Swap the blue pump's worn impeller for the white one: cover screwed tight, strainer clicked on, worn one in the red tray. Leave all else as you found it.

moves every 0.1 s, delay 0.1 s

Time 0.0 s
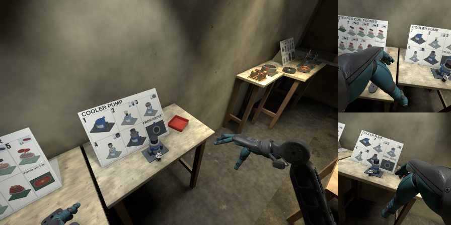C538 R559626342455589506448468579096t515488623i521606624m504606625r487607622e609644251 L445616282529578555586504449096t515512623i521394624m504394625r487393622e421639181

hold
R500498500 L500498500
R500492500e500492500 L500492500e500492500
R500484500e500484499 L500485500e500484499
R500478500e500479500 L500479500e500479500
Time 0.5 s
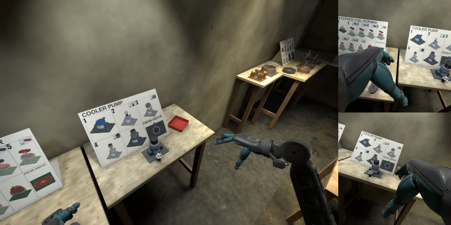C538 R559625342455589506448468579096t515488623i521606624m504606625r487607622e609644251 L445615283529578555586504449096t515512623i521394624m504394625r487393622e420639181

R500475500e501478503 L500475500e500478504
R500475500e501478503 L500474500e500478504
R500478501e500479501 L500478500e500479501
R500480500e500479500 L500479500e500479500
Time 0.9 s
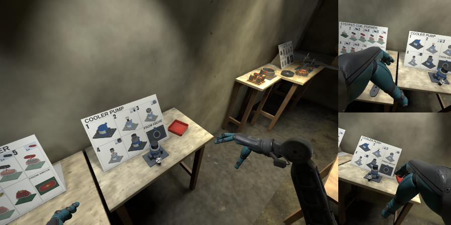C538 R560625342455589507448468579096t515488623i521606624m504606625r487607622e610645251 L446615283529578555586504449096t515512623i521394624m504394625r487393622e421640182

R500480500e500479500 L500479500e500479500
R500480500e500479499 L500480500e500479499
R500480500e500479500 L500480500e500479499
R500481500e500480499 L500481500e500480499
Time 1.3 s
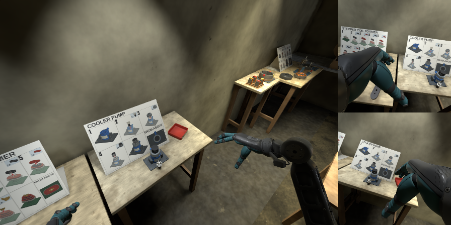C538 R559625341455589507448468579096t515488623i521606624m504606625r487607622e610645250 L445615282529578555586504449096t515512623i521394624m504394625r487393622e420640181

R500485500e498481497 L500485500e500481496
R500492500e498488496 L500493500e501488495
hold
hold
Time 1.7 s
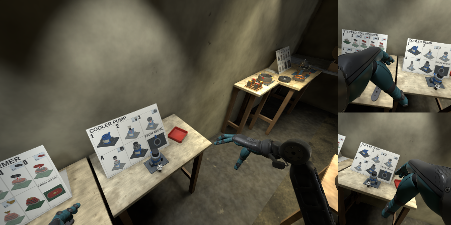C538 R559627342455589506448468579096t515488623i521606624m504606625r487607622e609644251 L446617283529578555586504449096t515512623i521394624m504394625r487393622e421639181

hold
R500499500
hold
B500499504
